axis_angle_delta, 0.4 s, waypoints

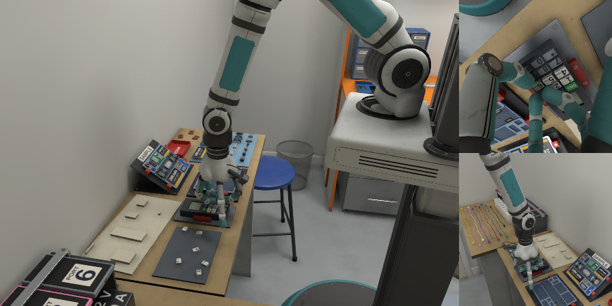R 441 178 41, 0 0 -100, 98 20 0, 16, tips 0 -16 133, 110 -36 132, 10 13 133, -9 13 133, -111 -36 130. Base. Camera 86 924 637, 35 -81 -47, -92 -40 0

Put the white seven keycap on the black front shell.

position: -4.0 14.8 0.4; rotation: 0.01 -0.01 -1.00 15.8; gripper: 2.0; thumb: 0.0 -0.2 0.0; index: 0.2 0.0 -0.2; middle: 0.1 0.1 -0.1; ring: -0.1 0.1 -0.1; little: -0.2 -0.1 -0.2
base: 0.0 0.0 0.0
